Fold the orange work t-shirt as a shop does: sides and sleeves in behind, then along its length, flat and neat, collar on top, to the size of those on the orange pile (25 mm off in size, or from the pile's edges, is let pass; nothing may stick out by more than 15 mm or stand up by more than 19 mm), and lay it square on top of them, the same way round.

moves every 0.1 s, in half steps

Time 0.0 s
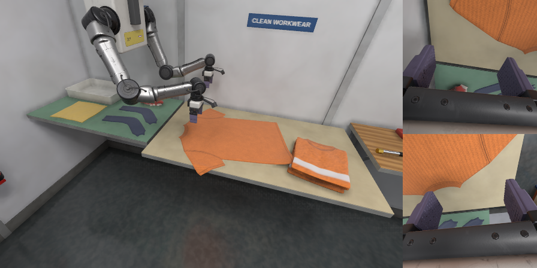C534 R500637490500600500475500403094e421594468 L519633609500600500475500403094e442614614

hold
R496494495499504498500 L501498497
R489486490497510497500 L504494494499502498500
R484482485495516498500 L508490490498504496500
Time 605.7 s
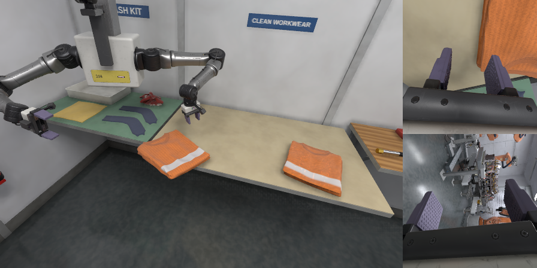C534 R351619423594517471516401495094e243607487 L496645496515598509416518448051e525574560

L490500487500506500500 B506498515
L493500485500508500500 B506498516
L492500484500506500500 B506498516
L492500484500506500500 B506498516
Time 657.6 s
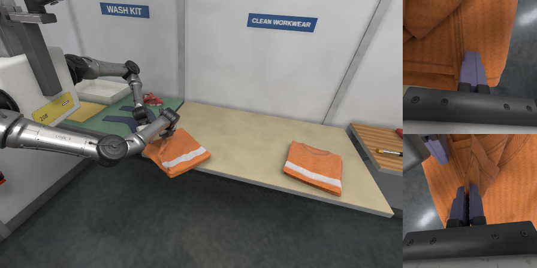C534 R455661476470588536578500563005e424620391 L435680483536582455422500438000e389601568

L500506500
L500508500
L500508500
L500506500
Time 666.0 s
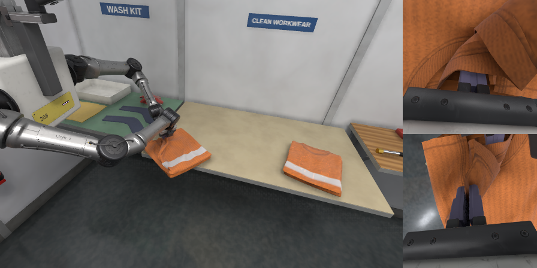C534 R455661476471589536578500563005e424620391 L454681496537582456422501437000e394596567

L490502493498500501500
hold
hold
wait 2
L496502495
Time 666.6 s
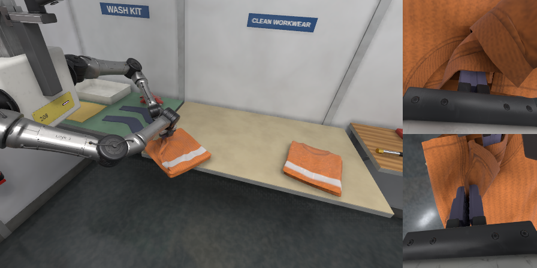C534 R455661476470588536578500563005e424620391 L454681495536582455422500437000e393597567

L493502494
L493502494
L493502494
L494502496
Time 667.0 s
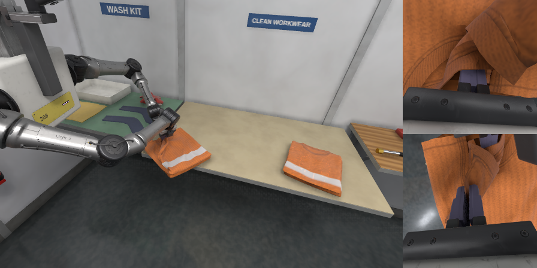C534 R455661476471589536578500563005e424620391 L453681494536582455422500437000e393597567

hold
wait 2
L497500499500500500540
L495490504500500500540
L492478510501500502540
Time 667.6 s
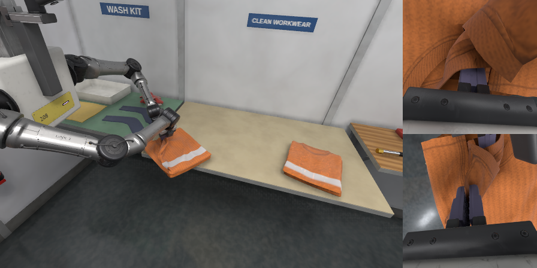C534 R455661476470589536578500563005e424620391 L452681495536582455422500437000e392597568

L482476519501500502540
L472480526500500500540
L463482530500500500540
L458482533500500500540
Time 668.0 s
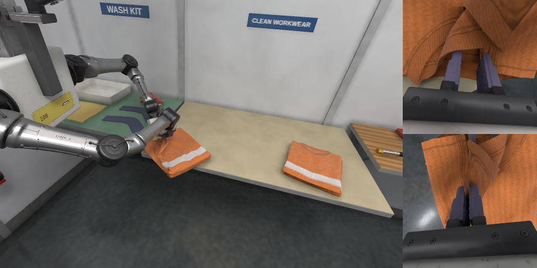C534 R455661476470588536578500563005e424620391 L446676500536582456422500437030e385592572

L452486531500500500540
L445494525500500500540
L441500520501500502540
L440502519501500502537
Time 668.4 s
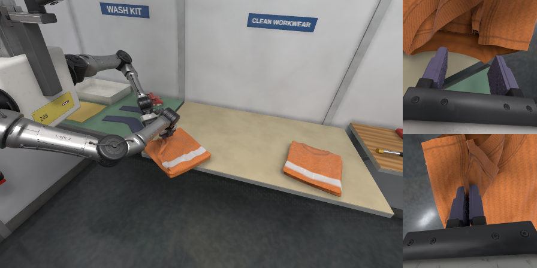C534 R455661476470588536578500563005e424620391 L434674506536582456423500437066e375587576

L443502520501500502500
L447502518503500501500
L450502516503500501500
L454502515501500502500
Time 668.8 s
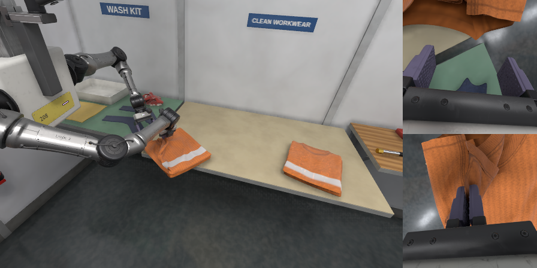C534 R455661476470588536578500563005e424620391 L422674509535583457423500437094e367583578

L462502513501500502500
L469502510
L482500504
L494500501
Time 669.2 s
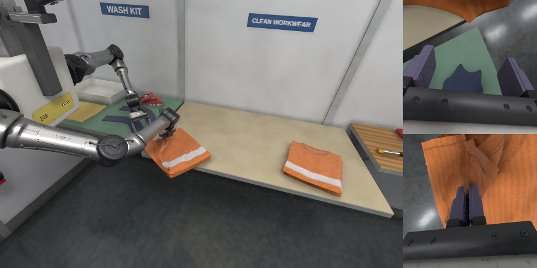C534 R455661476470588536578500563005e424620391 L416674512535584458423500437094e363580578

hold
hold
R488498503497500497500
R476496505494498496500
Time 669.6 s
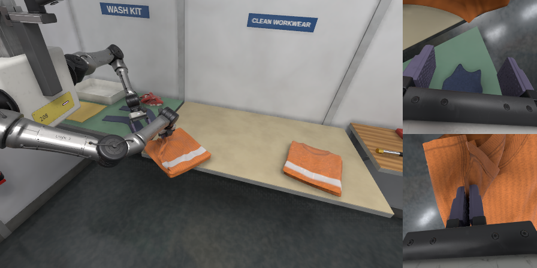C534 R453661477472590534578500563005e424620391 L416674511534584458423500437094e363580578

R465500505491498495500
R459504508490500493500
R456506509489498494500
R453510508487498495500
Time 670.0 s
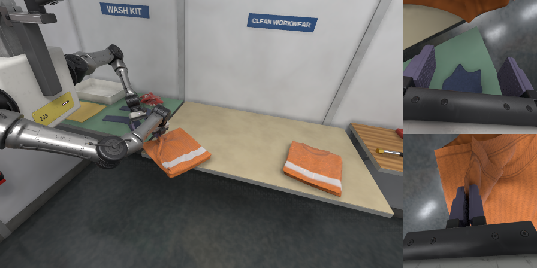C534 R444662478475593527577502564005e423621391 L416674511534584458423500437094e363580578

R455514507486498493500
R455518507485500491500
R458522508485500491500
R461524507485498491500
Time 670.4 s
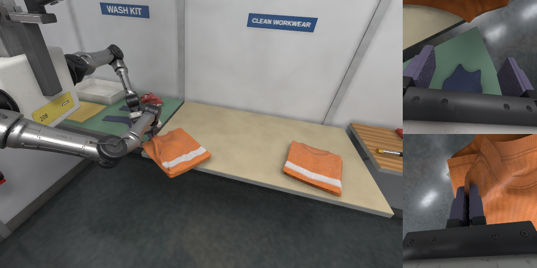C534 R435666480481597516577504564005e422622393 L416674511534584458423500437094e363580578

R468526506486498493500
R474528505486500493500
R478530504486500493500
R482528504488500492500
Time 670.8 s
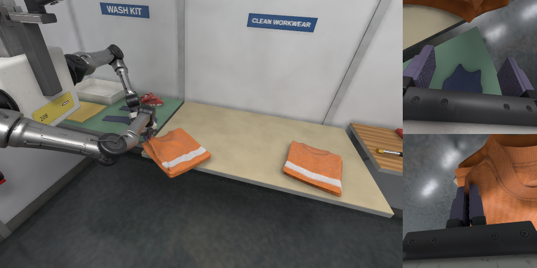C534 R429672481486599506577507564005e420623397 L416674511534584458423500437094e363580578

R486526502489500494500
R490526502489500496500
R493524503491498495500
R496520500491500495500
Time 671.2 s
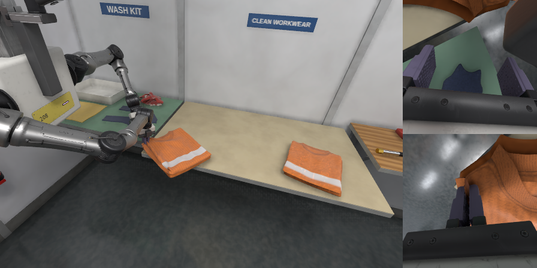C534 R427678481491600498577509563005e418624402 L416674512534584458423500437094e363580578

R497516499494500496500
R498514501495500498500
hold
R500502500
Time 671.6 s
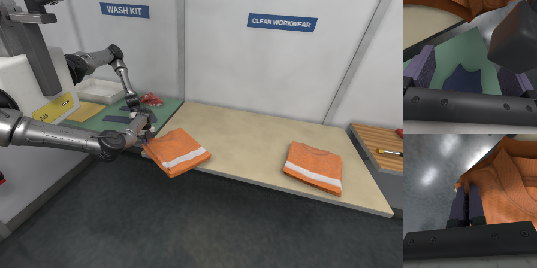C534 R427680481492600495577510563005e416624404 L416674512534584458423500437094e363580578

hold
L500500500
hold
hold
R498500501
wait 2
